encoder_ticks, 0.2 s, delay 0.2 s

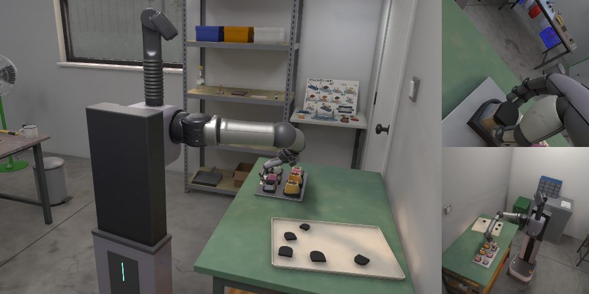R joints 94 75 62 84 133 72 75, 415 -319 876, 1 1 -100, -16 99 1, 37, tips 13 12 105, 20 62 106, 5 63 105, -8 34 51. Torso joints 798. Base. Camera -926 -713 1505, 86 40 -33, 43 -90 2
3122,2896,2759,3002,3566,2868,2898,37,13,12,105,20,62,106,5,63,105,-8,34,51,798,0,0,2048

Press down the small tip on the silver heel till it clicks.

3151,2905,2764,3013,3550,2896,2921,44,13,11,105,20,68,106,5,67,105,-8,34,55,798,0,0,2048
